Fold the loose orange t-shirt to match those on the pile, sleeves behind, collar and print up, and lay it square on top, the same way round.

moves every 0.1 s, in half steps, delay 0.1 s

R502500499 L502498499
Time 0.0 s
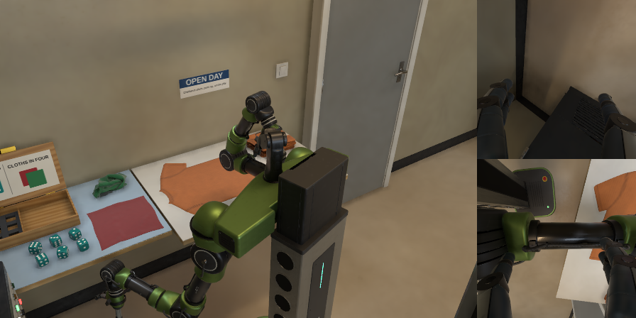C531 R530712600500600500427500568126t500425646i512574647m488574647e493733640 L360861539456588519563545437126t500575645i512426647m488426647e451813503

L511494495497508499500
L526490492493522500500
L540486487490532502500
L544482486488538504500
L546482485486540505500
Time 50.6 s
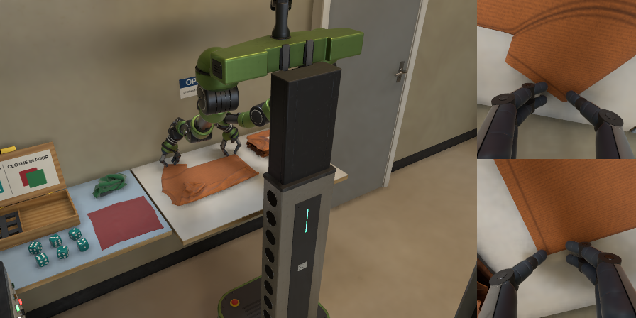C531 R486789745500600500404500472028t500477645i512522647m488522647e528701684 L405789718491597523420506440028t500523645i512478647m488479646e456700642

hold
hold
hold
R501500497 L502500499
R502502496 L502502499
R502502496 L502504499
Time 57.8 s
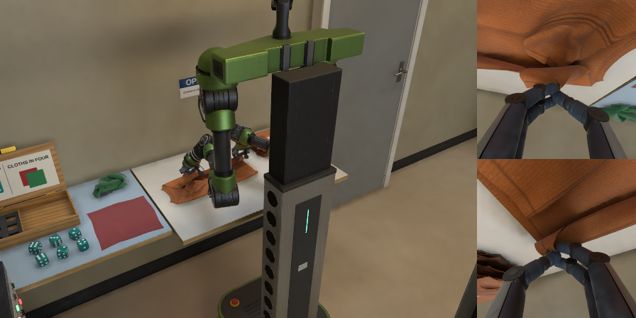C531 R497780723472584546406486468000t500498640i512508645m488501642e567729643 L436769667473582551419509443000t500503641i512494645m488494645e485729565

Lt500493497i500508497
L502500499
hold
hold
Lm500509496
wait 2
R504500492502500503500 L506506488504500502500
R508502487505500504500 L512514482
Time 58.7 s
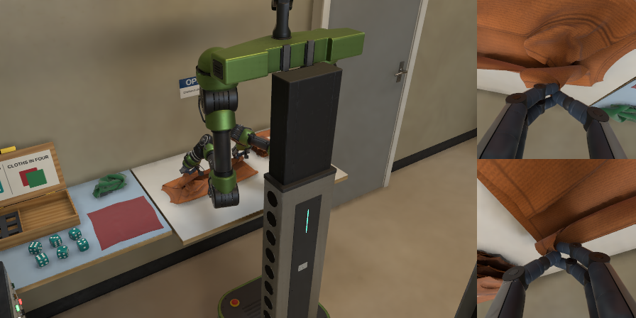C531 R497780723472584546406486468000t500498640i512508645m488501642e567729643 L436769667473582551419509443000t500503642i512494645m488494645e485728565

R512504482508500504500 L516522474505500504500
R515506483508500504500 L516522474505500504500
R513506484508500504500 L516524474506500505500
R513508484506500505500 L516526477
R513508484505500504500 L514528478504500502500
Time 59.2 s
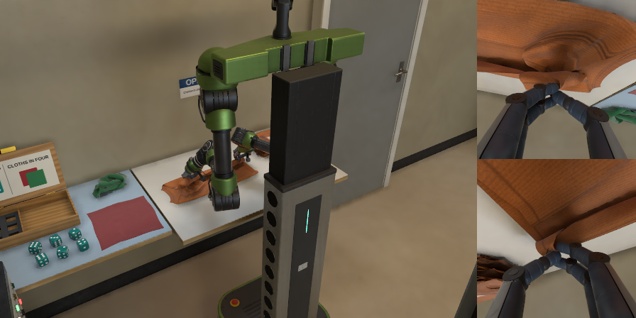C531 R499781720469581550407485468000t500498640i512508645m488501642e572729639 L439773663471579554418509443000t500503642i512494645m488494645e486727558

R513510484504500502500 L514528481
R513510484 L512528482
R513510484 L512528482
R513512484 L511530480
R513512484 L510528483
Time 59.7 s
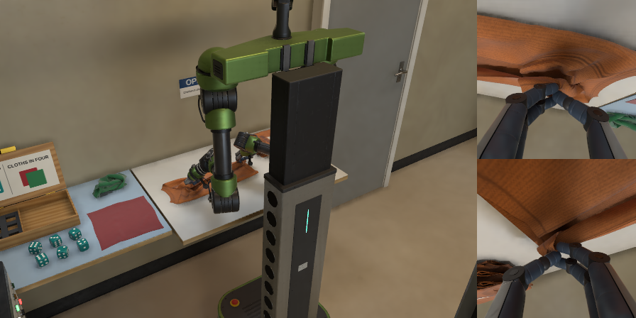C531 R502783717468579552407484467000t500498640i512508645m488501642e576730637 L441779659470578556418510443000t500503642i512494645m488494645e486726553

R509508489 L506520488
R505504494
hold
hold
L502498499
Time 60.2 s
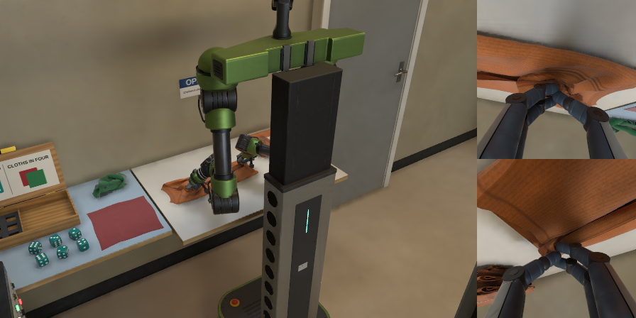C531 R503785715468579552407484467000t500498640i512508645m488501642e578730635 L443784657470578556418510443000t500503642i512494645m488494645e486725552

hold
hold
hold
L500498500
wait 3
R501500497501500502500 L503500498i500508496
Rt500511494i500485493m500493496 L505498497t500497499i500505498m500505498
R504498495t500494502i500500499m500508502 L507498493t500510502i500493500m500493500
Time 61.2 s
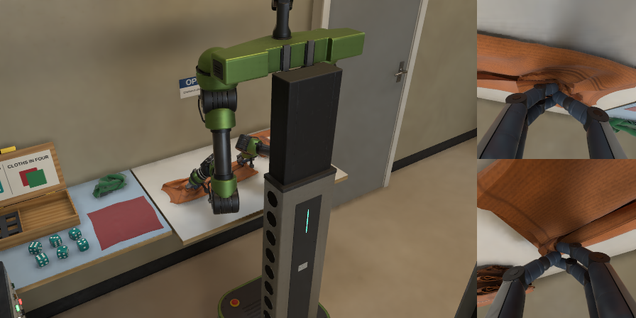C531 R503785715468579552407484467000t500498640i512508645m488501642e578730635 L443783657470578555418510443000t500503642i512494645m488494645e486726552

R507496493t500487505i500506501m500513504 L508496490t500510503i500494501m500493501
R511492488t500476505i500516501m500521503 L510494483t500519503i500485501m500485501
R516486481t500485505i500509502m500510503 L512488479t500509502i500493501m500493501
R521474474492500496500t500487502i500511501m500512501 L517476476492500496500t500512501i500488501m500489501
R522460468484500491500t500496500i500504500m500505500 L517462476486500490500t500503500i500496500m500496500
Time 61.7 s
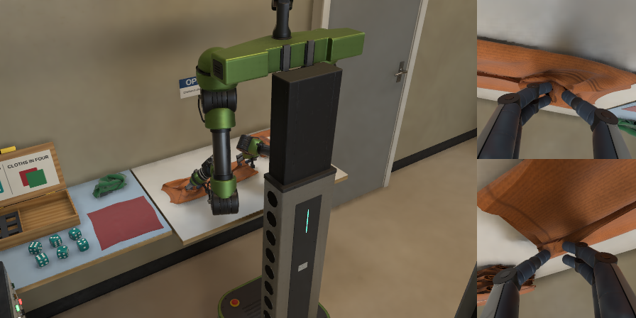C531 R505784713468579553407484467022t500479645i512519646m488518646e580729634 L444783655470578555418510443018t500518645i512483646m488483646e485725549

R519454467479500488500t500496500i500505500m500506500 L518454480479502488500t500507500i500493500m500493500
R513452474478498486500 L513452484479502488500t500504500
R506454481481492484500 L507454493479506490500
R500456490486488483500 L504456499478508493500
R495458493490484485500 L502456503478512493500
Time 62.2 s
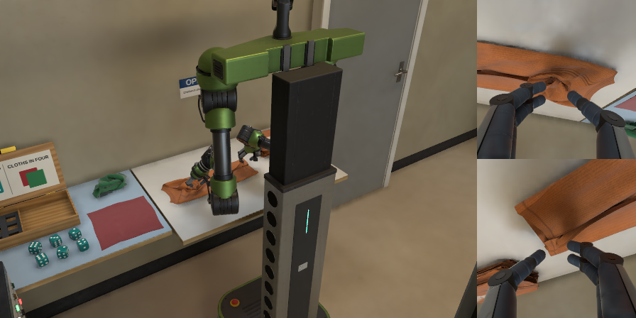C531 R508775707474587541406487467033t500474646i512524647m488524647e580729634 L448774650477586545418508443033t500526646i512476647m488476647e486725550

R494458495490480485500 L502458506478512496500
R494458492490480485500 L501458509479514495500
R494460492491478484500 L504460512478514496500
R493462493493480486500 L503460515479514495500
R494464495493480486500 L501460519479514495500
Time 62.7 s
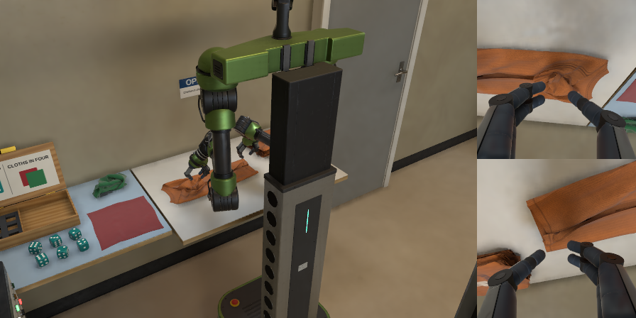C531 R507766705479593530411495455033t500474646i512525647m488524647e576730637 L448765652485594532413503450034t500526646i512475647m488475647e485727559

R494464495493480486500 L499460523479514495500
R495464493491478487500 L498462528478514496500
R495466493490478485500 L494464533479514498500
R495468493493480486500 L493466536481512496500
R497478495495486489500 L495476525486508497500
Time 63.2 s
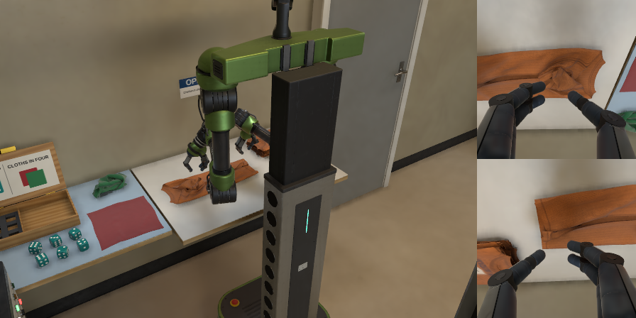C531 R506759704486597521419501441033t500474646i512525647m488524647e571729640 L448757657491598518408499460034t500526646i512475647m488475647e483729574

hold
hold
hold
hold
L500500500
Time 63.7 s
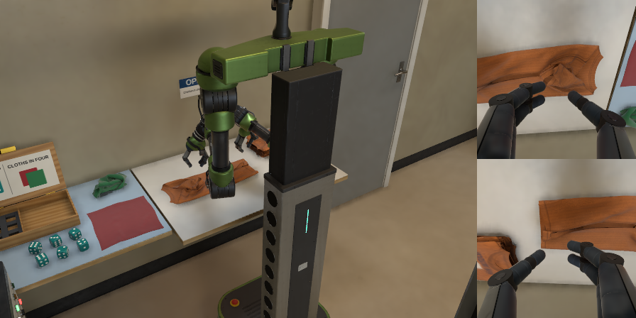C531 R505756703489598518423503436033t500474646i512525647m488524647e569729641 L447754660492599512407497464034t500526646i512475647m488475647e482730581

R500500500
hold
R500500500
hold
hold
R497504499499490498500t500499500i500501500m500501500 L496504498500508500500t500502500i500498500m500498500
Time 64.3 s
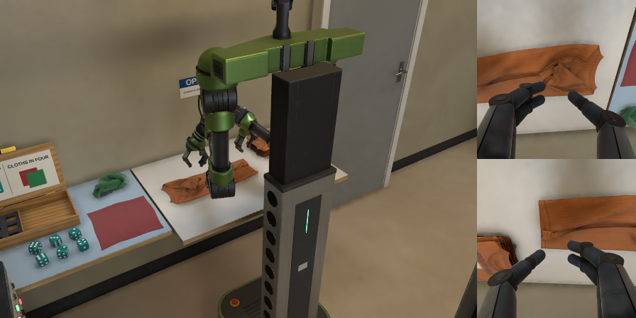C531 R505756704489598518423503436033t500474646i512525647m488524647e569729641 L447754660492599512407497464034t500526646i512475647m488475647e482730581

R496508501499480496500i500502500m500502500 L490510500497518499500t500504500i500496500m500496500
R493512500499472496500 L484514499496524501500t500504500i500496500m500496500
R491512501499470496500t500498500m500502500 L484516499496526501500t500503500i500497500m500497500
R491514501498470494500 L486516497496526501500t500504500i500496500m500496500
R491514501498470494500i500501500 L486516497497524499500i500496500m500496500
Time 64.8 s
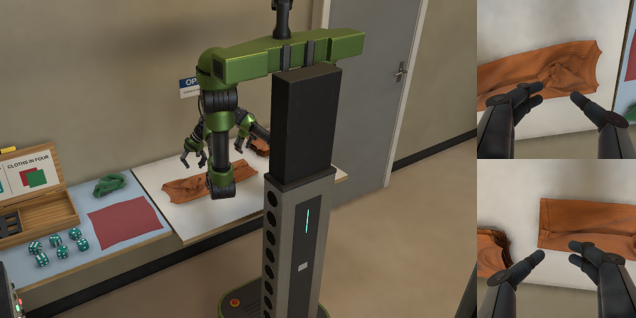C531 R504758704489598516433504426036t500473646i512526647m488526647e569729640 L445756661494599511403497475042t500530646i512471647m488471647e482730579

R491514501498470494500m500501500 L486516500497524499500t500504500i500495500m500495500
R491514501499470496500t500499500i500502500m500501500 L486516500497524499500t500503500
R492514503499470496500i500501500m500501500 L486516500496526501500t500505500i500496500m500496500
R494514502499470496500t500499500i500502500m500502500 L486518497496526501500i500497500m500497500
R493516500498470494500i500501500 L486518497496526501500t500505500i500495500m500495500
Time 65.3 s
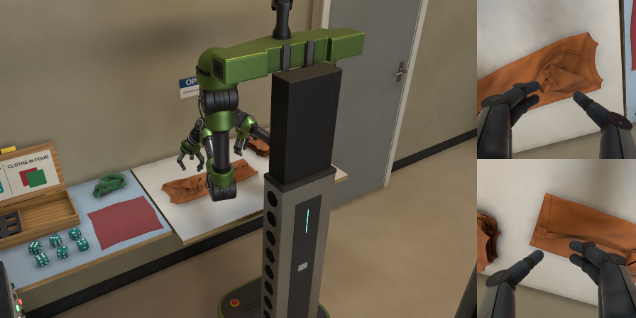C531 R502762704490599512452506413039t500471646i512528647m488527647e570729640 L441760661496600509400497494052t500535646i512466647m488466647e482730577

R493516500498470494500t500498500i500501500 L486518497496524501500
R493516500498472494500i500501500 L487518499497524502500t500504500i500495500m500495500
R493516500499472496500m500501500 L487520499498524501500t500503500m500496500
R493518500499470496500i500501500 L487520499497526499500t500505500i500495500m500495500
R493518500499470496500t500499500i500502500m500502500 L486520497497526499500
